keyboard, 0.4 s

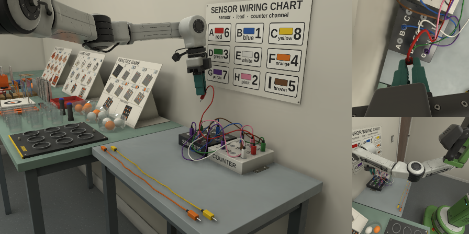R 91 222 1086, 14 99 -6, -40 0 -92, 11. Base. Camera 418, 0 28 96, 100 0 0

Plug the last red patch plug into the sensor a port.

> d13 f1 w9 k2 l5 x11
